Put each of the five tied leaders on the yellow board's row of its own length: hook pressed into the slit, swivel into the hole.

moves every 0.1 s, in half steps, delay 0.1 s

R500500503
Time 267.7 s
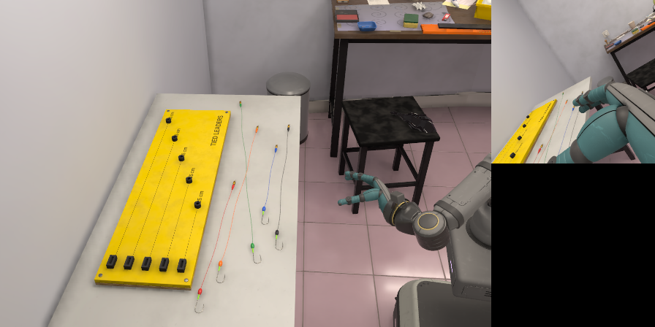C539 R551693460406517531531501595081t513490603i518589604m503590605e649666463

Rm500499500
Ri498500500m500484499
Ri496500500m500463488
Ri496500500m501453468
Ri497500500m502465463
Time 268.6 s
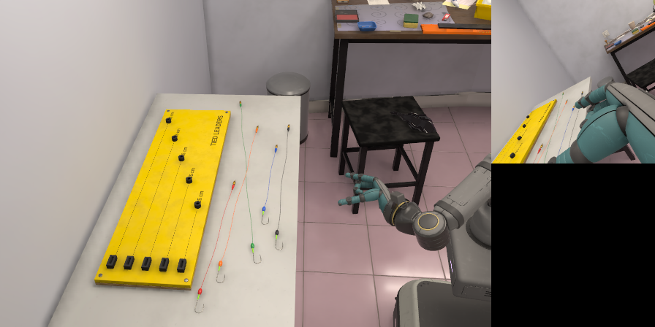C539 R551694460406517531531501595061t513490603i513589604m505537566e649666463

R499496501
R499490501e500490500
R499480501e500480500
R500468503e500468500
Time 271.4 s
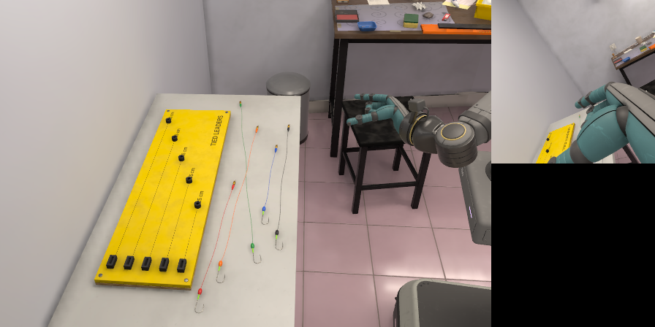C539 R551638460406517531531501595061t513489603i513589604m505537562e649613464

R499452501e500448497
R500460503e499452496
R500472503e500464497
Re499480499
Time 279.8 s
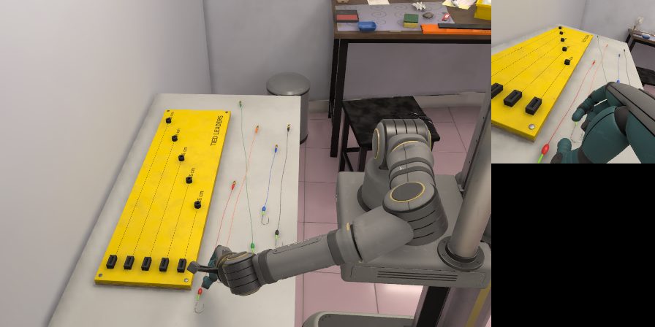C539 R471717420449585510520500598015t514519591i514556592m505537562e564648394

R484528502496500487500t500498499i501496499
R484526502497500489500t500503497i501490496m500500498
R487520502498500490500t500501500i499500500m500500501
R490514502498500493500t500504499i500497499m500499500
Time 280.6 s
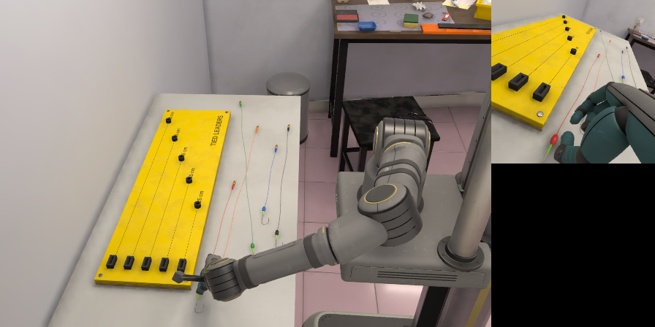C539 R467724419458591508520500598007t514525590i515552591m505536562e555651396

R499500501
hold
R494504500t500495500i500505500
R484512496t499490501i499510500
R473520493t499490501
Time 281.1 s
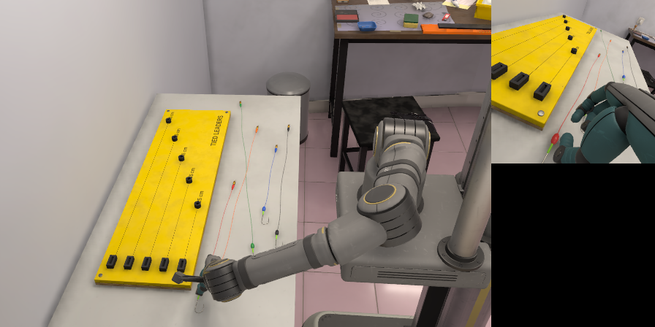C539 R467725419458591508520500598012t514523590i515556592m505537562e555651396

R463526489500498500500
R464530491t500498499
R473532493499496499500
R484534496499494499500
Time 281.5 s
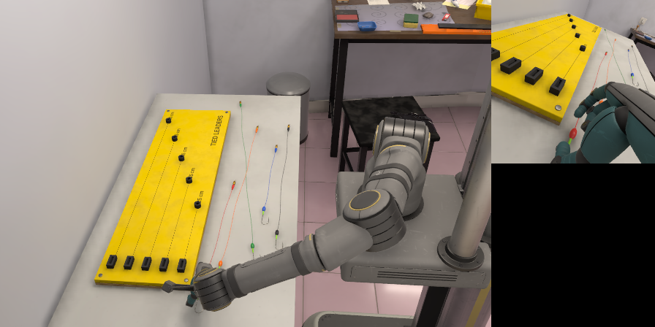C539 R461729417458591508519500598023t513515591i514564592m505537562e550656398

R493532499
R496528501
R499522501499498501500
R499518501
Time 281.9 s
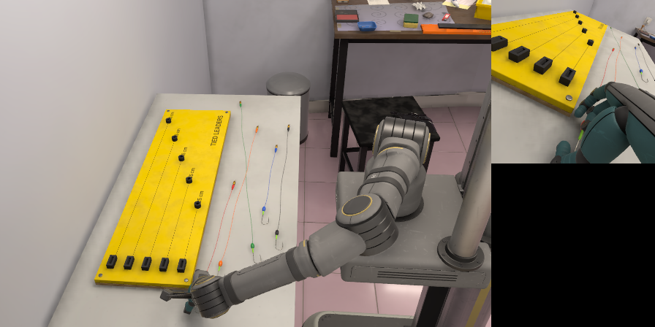C539 R460735417459591507517500599023t514515590i514564592m505537562e547659399

R500514503
hold
R500504503
R500502500
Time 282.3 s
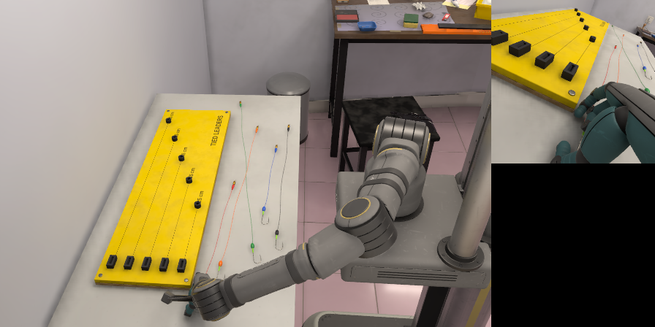C539 R460737417458591507516500599023t514515590i514564592m505537562e547661399

hold
hold
Rm500500501
hold
R504500501
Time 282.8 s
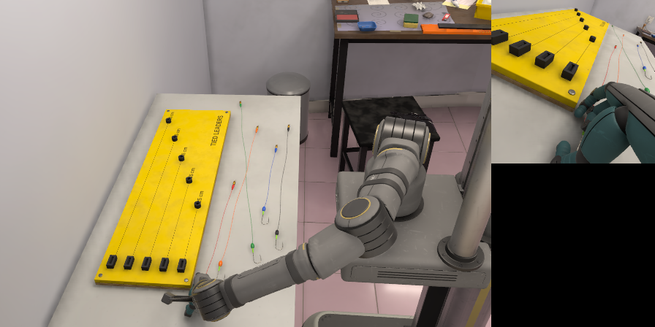C539 R460737417458591507516500599023t514515590i514564592m505537562e547661399

R510498501
R523498500500498500500
R530498498500494500500
R537498496500492500500
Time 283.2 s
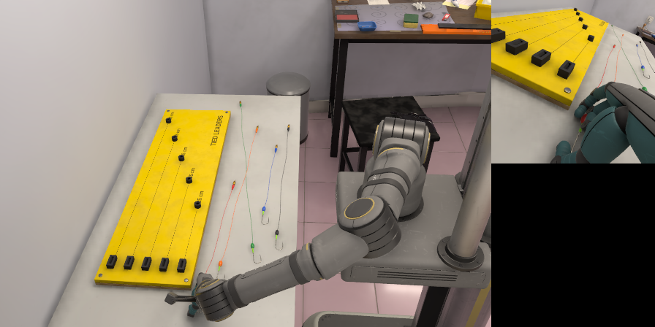C539 R462737417458591506516500599023t514515590i514564592m505537563e548660398

R537498496500490500500
R531498499
R523496500
R510486501
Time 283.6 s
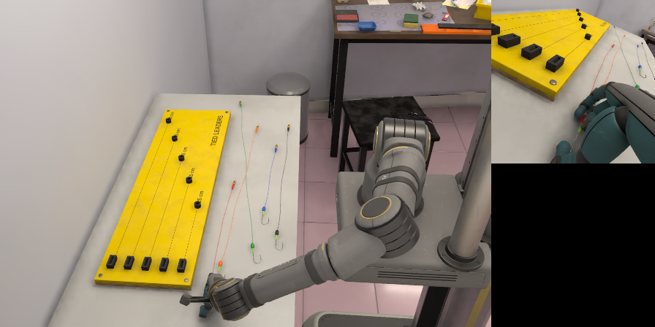C539 R468737416458591504511500599023t514515590i514564592m505537563e555657396

R501474501500498500500t500502500i500497499
R502474507499486501500t501508500i501495500
R506482511496474504500t501510500i501495500
R510488518493454507500t501507500i501495500
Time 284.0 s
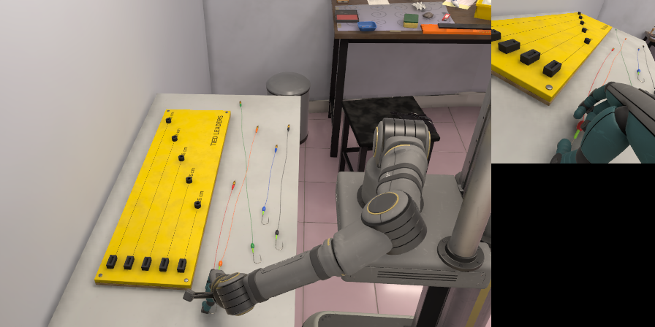C539 R469733416457590502506501600017t514519590i514560592m505537563e557654395

R513490524492440511500t499500500i500495500
R515488531490430513500t500498500i500495500
R516488532489426514500t500499500i500497500
R516486532489426514500t500502500
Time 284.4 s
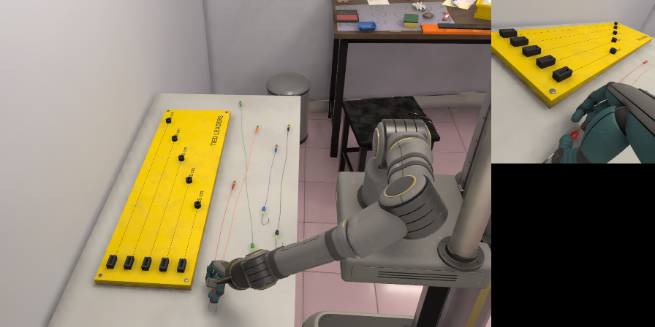C539 R471732419455587482472505596011t514522590i515555592m505537563e563645395

R513486529489426514500t500503499i501496499m500500499
R506486525488424516500t501512495i502488494m500500497
R498488520488424516500t500502499i500498499m500500499e404448571
R493492516486424514500t500499501i499504501m500500501e405480564
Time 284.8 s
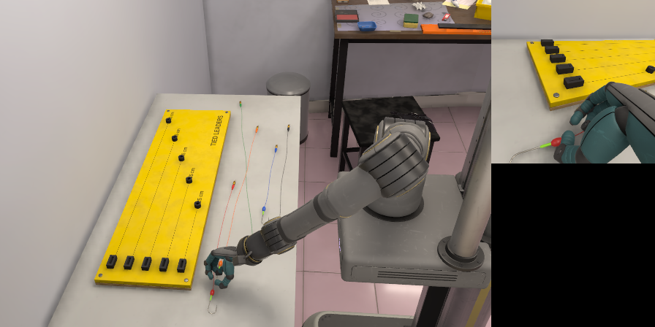C539 R473730424461582458433506574000t515529588i516547589m505537561e555630403

R497498514486424514500i499507503e409508554
R506506514486424512500e412532546
R513512512486426512500e419548538
R513514510487436510500e431552531
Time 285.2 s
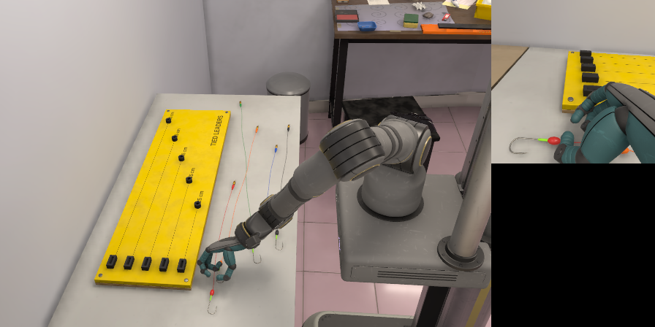C539 R473729425477576439408503538007t514525590i515553591m505537562e540629413

R507512507490450507500e445548528
R503508506493468504500e466534515
Re482516510
hold
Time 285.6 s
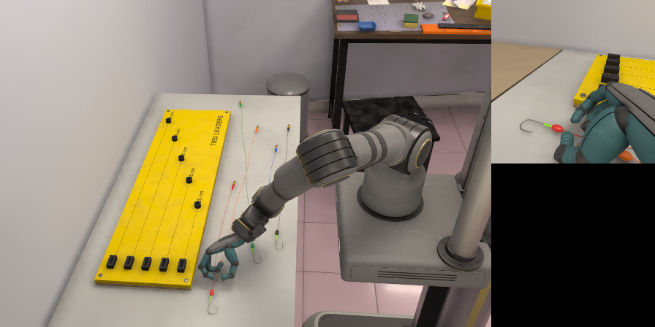C539 R475731425492572431401500511007t514525590i515554591m505537563e530636417

R499500501
hold
hold
R490506490500504503500
R480514481500508503500
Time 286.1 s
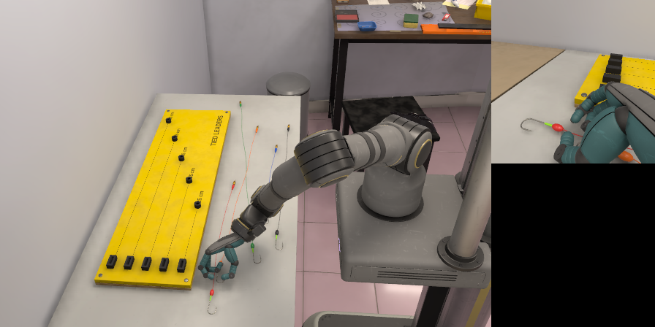C539 R475731425493572431401500510007t514525590i515554591m505537563e529637418

R478524474501510504500
R481528473500508503500
R488526480500506503500e503524486
R493520490
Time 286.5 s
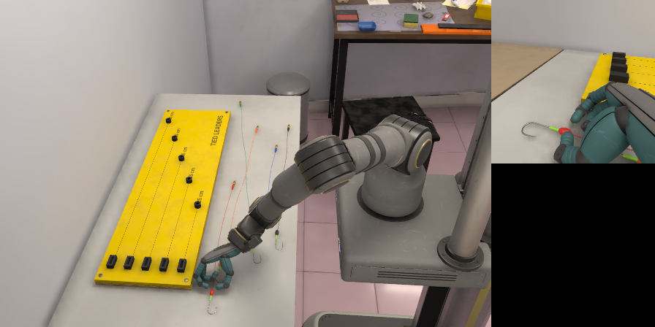C539 R472735421488572431401498515007t514525590i515554591m505537563e530639416

hold
hold
hold
Rt500503500i500498500
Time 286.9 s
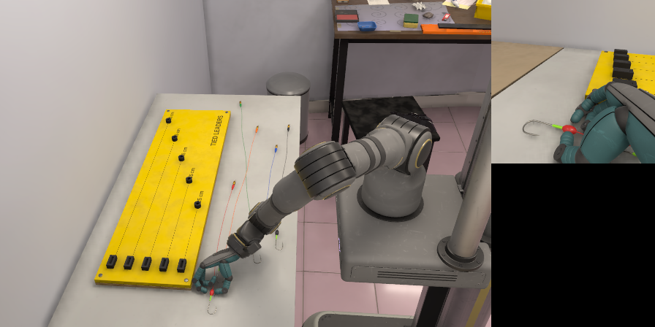C539 R471737420487572432401498516007t515525590i515554591m505537563e530642415

Rt500505500i500495500
hold
Ri501495500
Ri501495500
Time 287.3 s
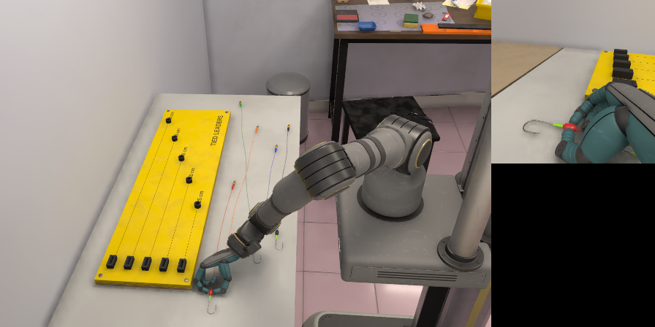C539 R471737420487572432401498516001t515529590i515550592m505537563e530642415

Rt500498500i500499500
Rt500500499i500498498m500500499
R500500500t500503498i500496497m500500497
Rt500503498i500497498
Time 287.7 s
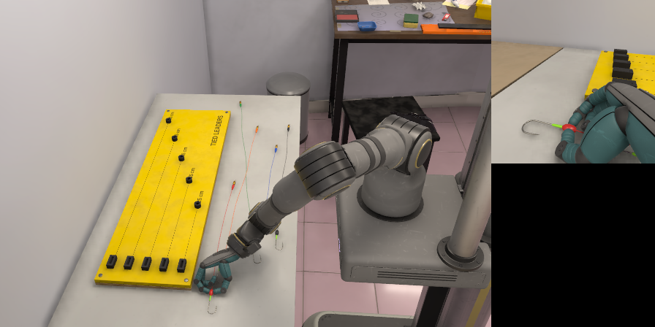C539 R471737420487572432401498516001t515529590i516547591m505537562e530642415

R500496500t500503499m500500497
R499492501t500503499m500500497
R500486503
R500478503m500500497
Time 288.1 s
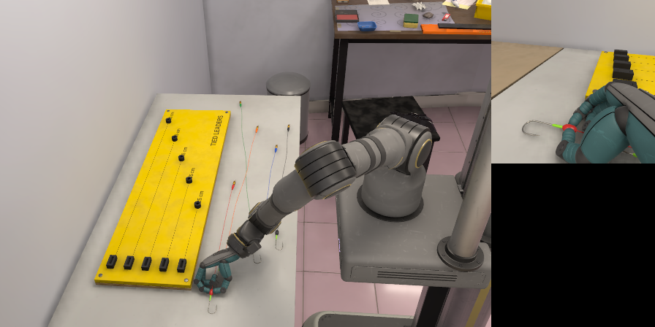C539 R471737420487572432401498516000t515529590i516547591m505537558e530641415

R501468501i500497500
R499460501
R494466503504496507500m500501498
R492474506510490515500e511496488
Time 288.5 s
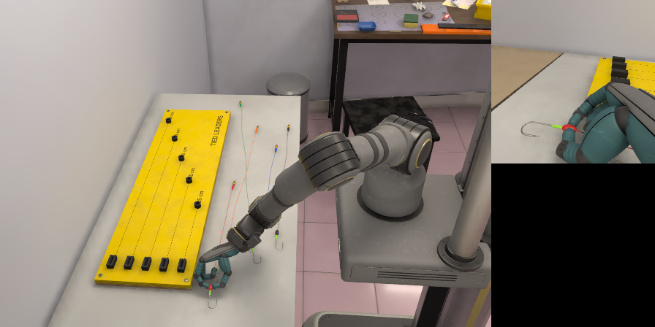C539 R471731420487572432401497516000t515529590i515547592m505537556e531637416

R483476512519482529500t501504499i501496498
R478474515528476540500
R471468519534472552500
R468466519538468556500t500505498
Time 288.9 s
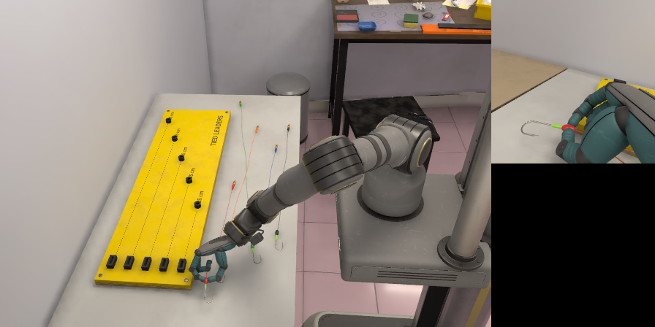C539 R468727422481577439402479504000t515529590i516546592m505538554e533638414

R466466520539466557500t500506498i500495498m500500499e500542483
R466466520541466559500t501506497i501494497
R468466522545468554500t501507496
R469466520549468550500t501508496i502493496
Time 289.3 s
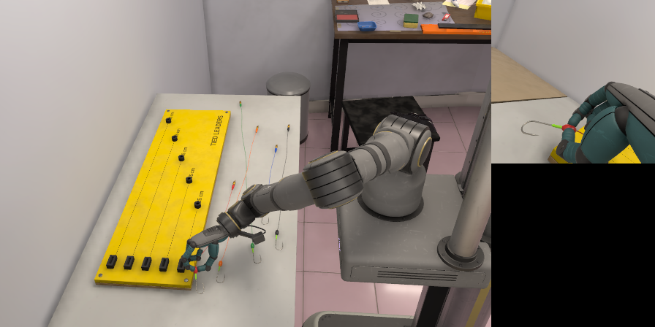C539 R462722426465581453416450477000t515530590i516546592m505538553e533644411

R469466520555470544500t501509496i502492495
R469466518559472540500i501492495e515534478
R469464518560474538500m500500499
R469464518562474537500
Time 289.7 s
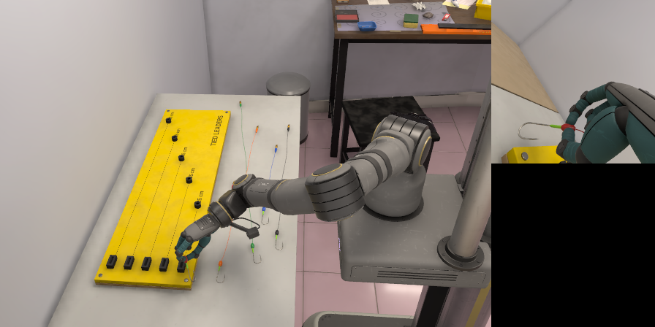C539 R456716430450582472437444446000t515530591i518546592m505538553e534649409

R468466519563474536500
R466468518563472536500
R465472516563468533500e505546491
R463478512561464528500
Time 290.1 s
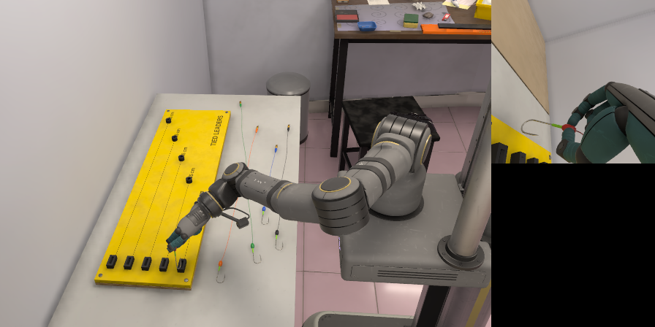C539 R450710433436577492459458419000t515530591i516546592m505538552e536654406

R461486509560462524500
R462494508556464520500
R469508506546470513500
R476520505533476509500
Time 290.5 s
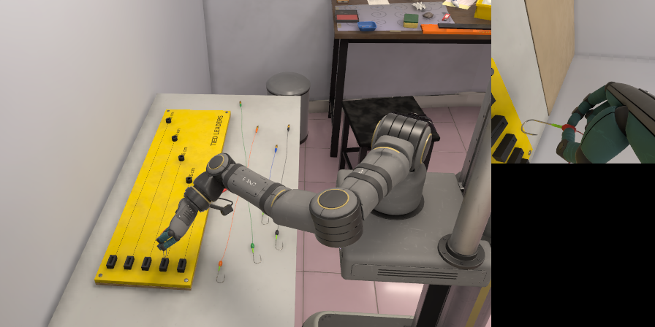C539 R443708435427568503483486402000t515530591i516546592m505538552e535662406

R487526504519486507500
R494524503t501508496
R499516501t500505497i500495497
Rt500504498i500495498m500500501
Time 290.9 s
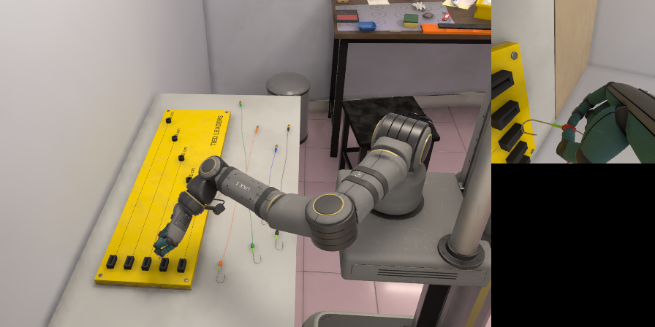C539 R441712435424565504492496400000t515530591i516546592m505538552e534667408

R500502503
hold
Rm500500501
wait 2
R500500503500500497500
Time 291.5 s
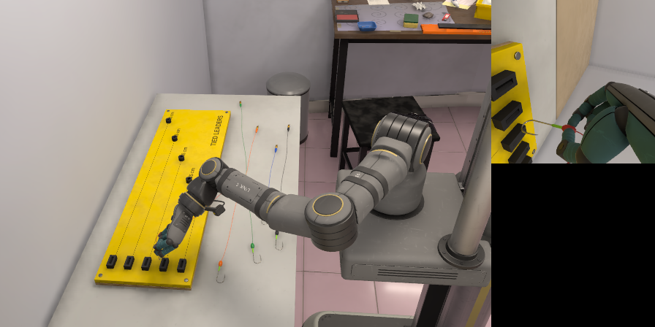C539 R441712435424565504492496400000t515530591i515546592m505538554e534667408

R501504501497498494500
R503506503496496490500
R503508503494496489500
R503510503494496489500
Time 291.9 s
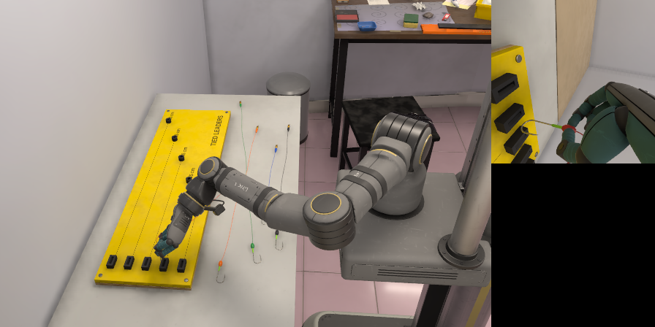C539 R441713435426567502493495400000t515530591i515546592m505538554e533667409

R503512503
R501512501496498496500
R501512501
R500512503
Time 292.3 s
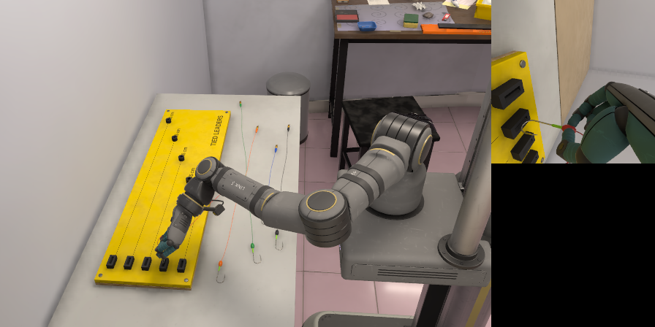C539 R442715435429570499494493400000t515530591i515546592m505538554e531667411

R500512503
R500510503
hold
R500504500
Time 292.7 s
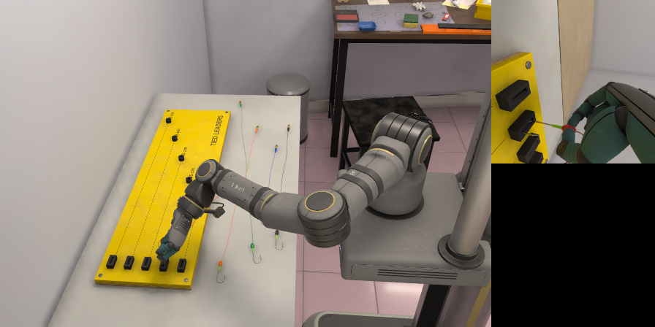C539 R442717435429570499494493400000t515530591i515546592m505538554e531667411

hold
hold
R500500503
hold
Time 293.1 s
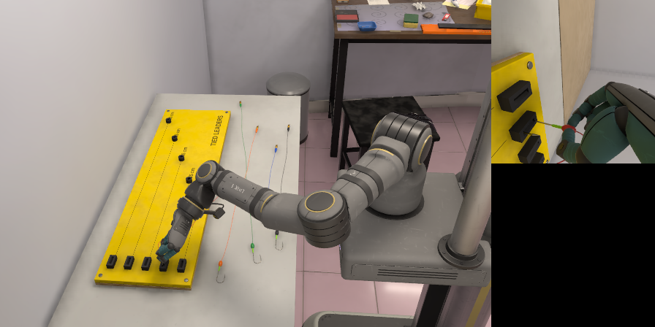C539 R442718435429570499494493400000t515530591i515546592m505538554e531668411

hold
Ri501496498m500500501
Rt500501499i500500499m500499503
R500500500t500497499i499505499m500498505
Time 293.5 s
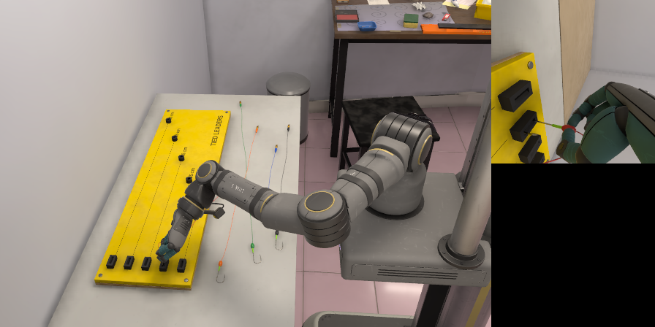C539 R442718435429571499494493400000t515530591i516546592m505537554e531668411

Rt500495500i499507499m500500504
Ri499507500m500500503
Rm500500502
Rt500499500i500501500m500500504
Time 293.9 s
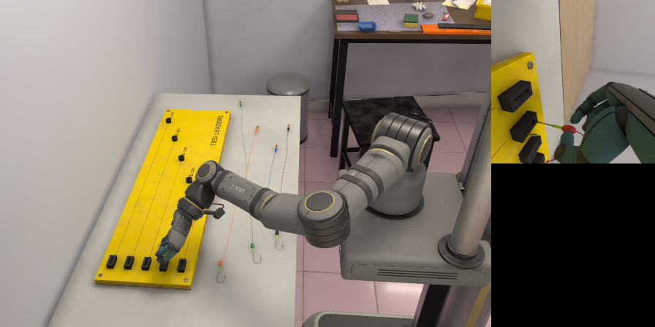C539 R442718435429571499494493400007t514525591i515553592m505536559e531668411

hold
hold
R500498503
R499496501500504494500
R499496501497514483500
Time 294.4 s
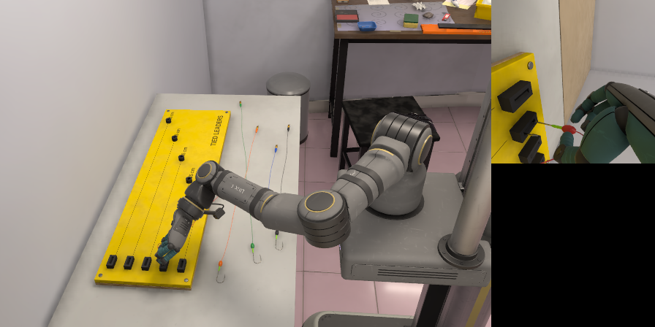C539 R442718435429571499494493400008t514525590i515554592m505536563e531668411

R497494500494524469500
R494494500492536456500e500476497
R493492502490542446500
R492492500490546441500
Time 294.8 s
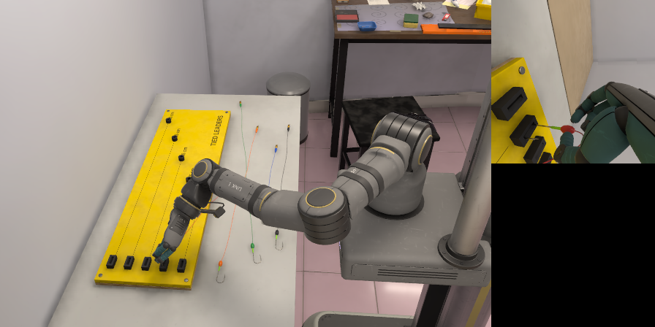C539 R442718435441580504481492402008t514525590i515554592m505536563e531665411

R493492502490544444500
R493494502492538451500
R494494503494530463500
hold
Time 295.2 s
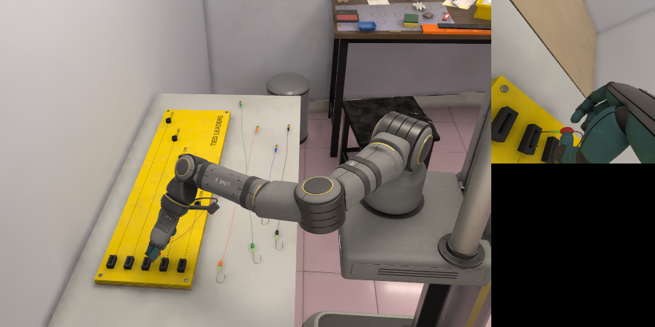C539 R442717435472595511455497411008t514525590i515554592m505536563e528660413

R499498504498508490500
hold
hold
hold
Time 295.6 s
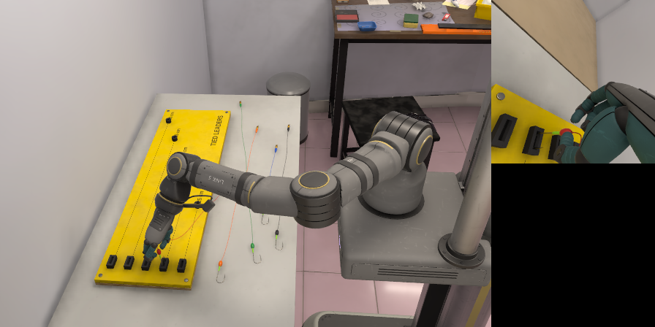C539 R441717436482598511449500414008t514525590i515554592m505536563e526658415

hold
hold
R497502503
R496502504499500501500t500503500i500497500
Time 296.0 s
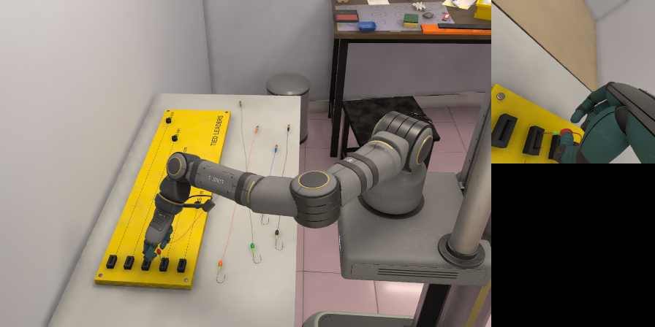C539 R441717436482598511449500414008t514525590i515554592m505536563e526658415

R496502504t500505500i500495500e496508504
Re497506503
Rt500501500i501495500
Rt500497500i501495500
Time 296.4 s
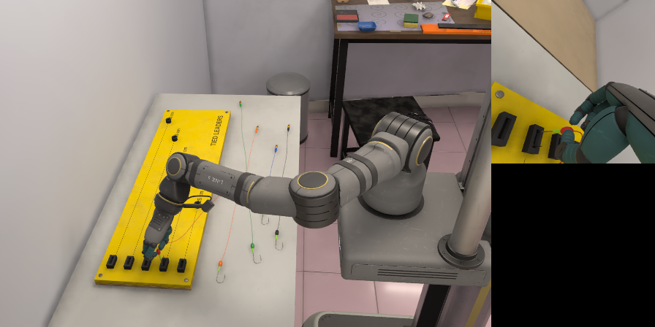C539 R441718436482598511449500414003t514528591i515550592m505537563e526659415

Ri501495500
R500500503i500495500
Ri500495499
Ri500495499
